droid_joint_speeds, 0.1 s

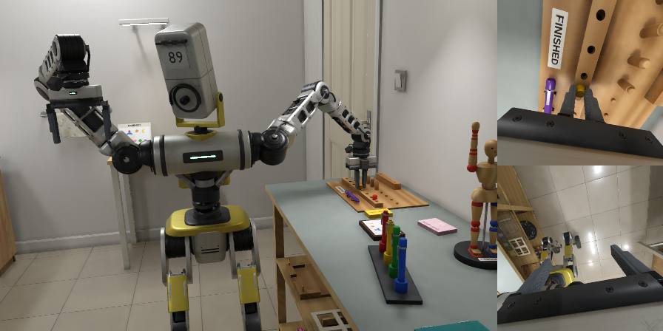R joints 8 139 27 102 -33 105 -151, 282 -289 398, 0 0 -100, 0 -100 0, 110. L joints 48 142 -135 75 -18 49 -113, -222 626 44, 0 0 -100, 0 100 0, 17. Torso joints 332. Base. Camera 1336 -9 559, -96 11 -24, 13 99 -5

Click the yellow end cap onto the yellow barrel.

[0.00, 0.00, 0.00, 0.00, 0.00, 0.00, 0.00, 0.00, -0.14, 0.02, 0.12, 0.06, 0.02, 0.05, 0.05, 1.00, 0.001, 0.000, 0.000, 0.00]
